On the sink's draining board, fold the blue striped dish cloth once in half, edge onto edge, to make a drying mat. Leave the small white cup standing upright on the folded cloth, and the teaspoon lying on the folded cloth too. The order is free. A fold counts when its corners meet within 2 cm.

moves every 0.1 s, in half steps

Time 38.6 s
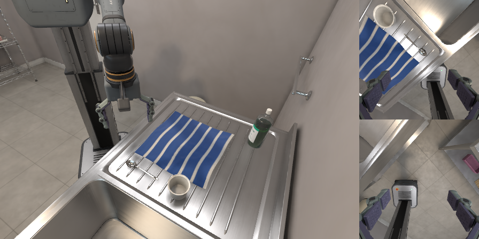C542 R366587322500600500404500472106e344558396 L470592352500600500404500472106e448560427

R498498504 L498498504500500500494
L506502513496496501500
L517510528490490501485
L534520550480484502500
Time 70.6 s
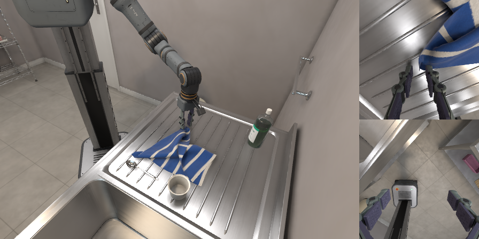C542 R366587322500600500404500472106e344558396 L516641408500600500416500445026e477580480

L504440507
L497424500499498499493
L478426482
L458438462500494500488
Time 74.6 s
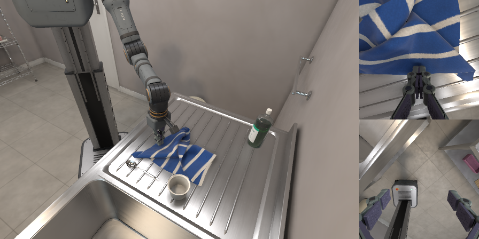C542 R366587322500600500404500472106e344558396 L488644382500600500427500431000e457585458

L499502501
L499502501
L499504501
L498502504
L495502515
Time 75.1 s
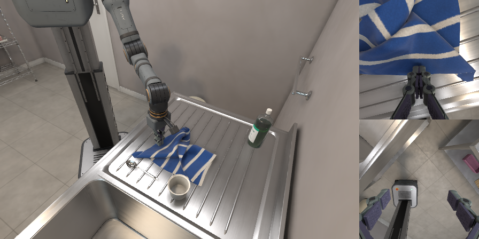C542 R366587322500600500404500472106e344558396 L488644382500600500427500431000e457585458

L491502526
L490502536
L488502540
L488502543
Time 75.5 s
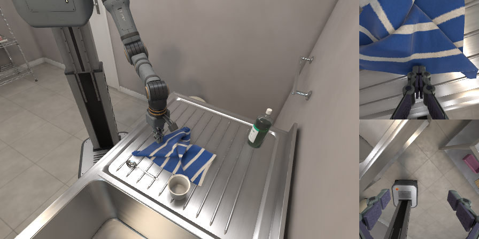C542 R366587322500600500404500472106e344558396 L487644386501600500427500431000e457588462

L486504542
L486504542
L486504542
L486504545
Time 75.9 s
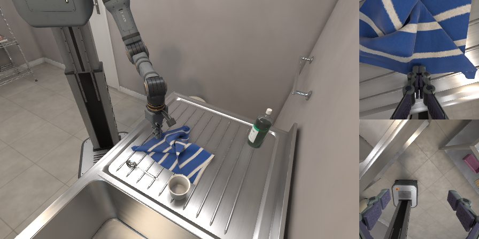C542 R366587322500600500404500472106e344558396 L485644391501600500427500431000e457590469

L486504545
L488504543
L488504543
L486504542
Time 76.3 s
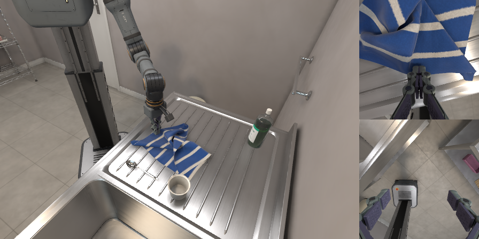C542 R366587322500600500404500472106e344558396 L483644398501600500427500431000e457591476

L488504540
L488504538
L490504533
L493504525
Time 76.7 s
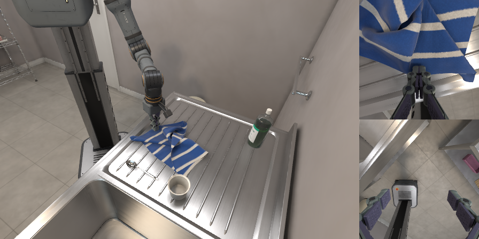C542 R366587322500600500404500472106e344558396 L482644403501600500427500431000e458592481

hold
L498504510
hold
hold
L500476503
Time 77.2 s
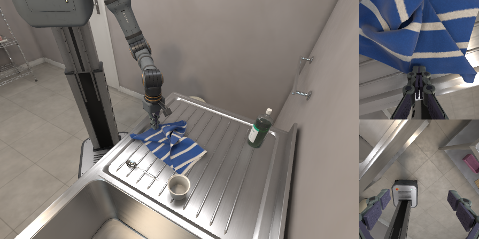C542 R366587322500600500404500472106e344558396 L481644405500600500427500431000e458592483

L500452503500500500510
L503430492496508501506
L507424483493520501508
L513432472489530499500
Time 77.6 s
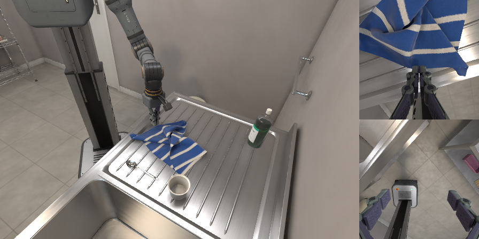C542 R366587322500600500404500472106e344558396 L482636404500600498425499434002e461591483

L516446464487538498508
L521460457486544499500
L522470456486546499504
L522474453483548499500
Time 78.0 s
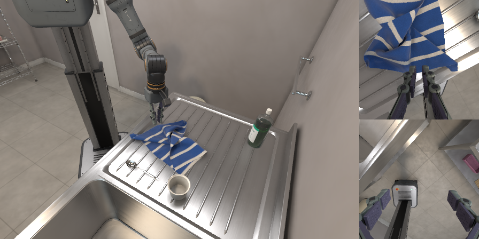C542 R366587322500600500404500472106e344558396 L485629397499600491412495452014e465589480

L524474455483548499504
L522474453483548499500
L522474456483548499503
L521474454483548499500
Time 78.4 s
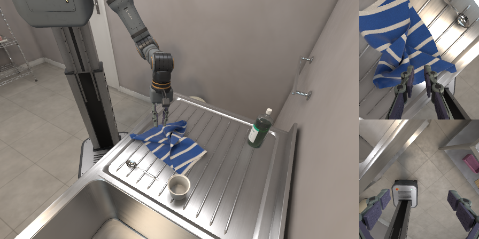C542 R366587322500600500404500472106e344558396 L489625390496599484403492477022e468586476

L521474454483548499504
L521474454483548499500
L522474453483548499504
L521474454483548499500
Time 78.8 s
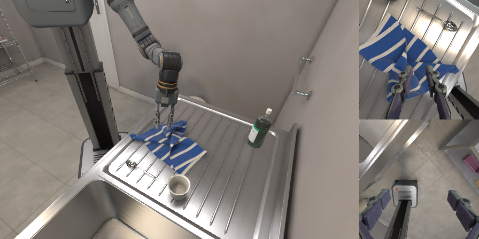C542 R366587322500600500404500472106e344558396 L492621382491597477400491504030e471583471

L521474454482548498504
L521474454482548498500
L521474454482548498504
L521474454483548499500
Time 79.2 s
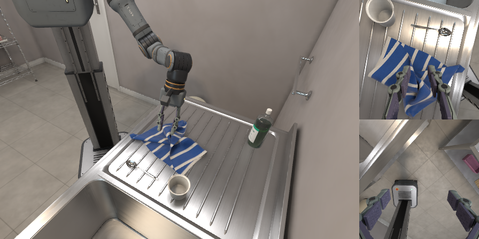C542 R366587322500600500404500472106e344558396 L496618375484594471405493531038e473579465

L521474457483548499500
L516476461486542499500
L514480468486536499504
L511482474489530499500
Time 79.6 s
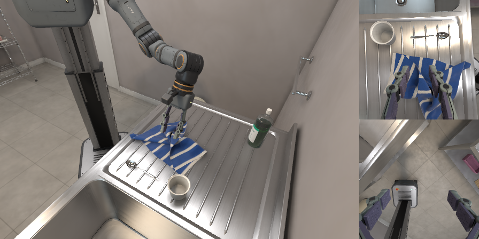C542 R366587322500600500404500472106e344558396 L499615369477592469414496551039e475574458

L510484478490526498500
L507486483493518498500
hold
hold
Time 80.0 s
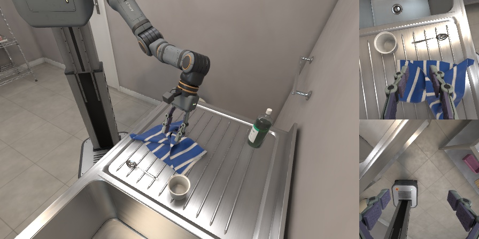C542 R366587322500600500404500472106e344558396 L501613365473591467422499563042e475571454

hold
hold
R497500503 L497498503
R497508503e500504497 L497508503e497506494
R497524503e500520497 L497522503e497522494
